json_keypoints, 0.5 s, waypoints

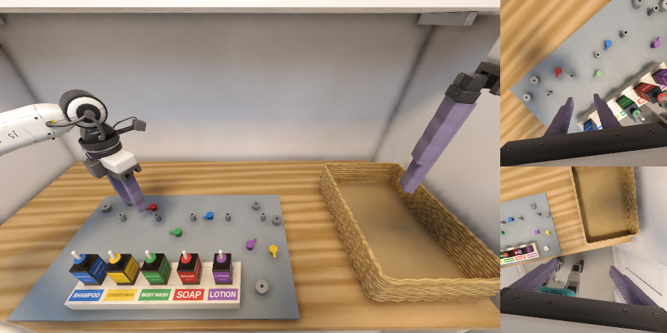R 405 -173 393, 0 0 -100, 0 -100 0, 128. L 380 445 169, 0 -1 -100, -17 -99 1, 50. Base. Head 20 37. Camera 151 30 563, 75 27 -60, 34 -94 0
{"right": {"points": [404.6, -173.2, 512.6, 404.8, -98.9, 392.8, 404.6, -246.9, 392.4]}, "left": {"points": [380.6, 446.2, 289.5, 374.7, 411.0, 169.7, 386.3, 479.7, 169.2]}, "base": [0.0, 0.0, 0.000], "head": [0.349, 0.649]}

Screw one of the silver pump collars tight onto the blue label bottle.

{"right": {"points": [404.8, -173.3, 512.5, 405.0, -99.0, 392.6, 404.9, -247.0, 392.4]}, "left": {"points": [400.3, 584.9, 253.2, 413.6, 552.3, 133.4, 388.1, 617.1, 133.1]}}
